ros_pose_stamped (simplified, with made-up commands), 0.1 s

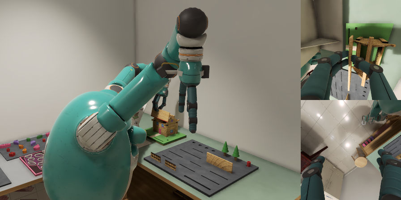R 307 -437 525, 0 0 -100, 0 100 0, 126, tips 0 -75 146, 12 74 147, -12 74 147. L 266 685 176, -25 -24 -94, 73 59 -35, 0, tips 0 7 145, 12 -10 146, -12 -10 146. Base. Camera 200 -1184 789, 1 96 -28, 100 -1 0
right_pose: {position: {x: 0.3066, y: -0.4367, z: 0.5250}, orientation: {x: 0.000, y: 1.000, z: 0.000, w: 0.002}}
right_gripper: {position: 0.1261}
right_thumb: {thumb_x: 0.0000, thumb_y: -0.0749, thumb_z: 0.1456}
right_index: {index_x: 0.0115, index_y: 0.0736, index_z: 0.1467}
right_middle: {middle_x: -0.0115, middle_y: 0.0736, middle_z: 0.1467}
left_pose: {position: {x: 0.2664, y: 0.6853, z: 0.1762}, orientation: {x: -0.420, y: -0.890, z: 0.167, w: 0.064}}
left_gripper: {position: 0.0001}
left_thumb: {thumb_x: 0.0000, thumb_y: 0.0071, thumb_z: 0.1452}
left_index: {index_x: 0.0115, index_y: -0.0102, index_z: 0.1464}
left_middle: {middle_x: -0.0115, middle_y: -0.0100, middle_z: 0.1464}
base: {forward: 0.0000, left: 0.0000, turn_left: 0.000}

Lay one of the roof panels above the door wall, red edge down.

right_pose: {position: {x: 0.3067, y: -0.4366, z: 0.5249}, orientation: {x: 0.000, y: 1.000, z: 0.000, w: 0.002}}
left_pose: {position: {x: 0.2678, y: 0.6853, z: 0.1722}, orientation: {x: -0.420, y: -0.890, z: 0.167, w: 0.064}}
left_gripper: {position: 0.0000}
left_thumb: {thumb_x: 0.0000, thumb_y: -0.0047, thumb_z: 0.1389}
left_index: {index_x: 0.0115, index_y: -0.0006, index_z: 0.1428}
left_middle: {middle_x: -0.0115, middle_y: -0.0004, middle_z: 0.1427}
base: {forward: 0.0001, left: 0.0000, turn_left: 0.000}
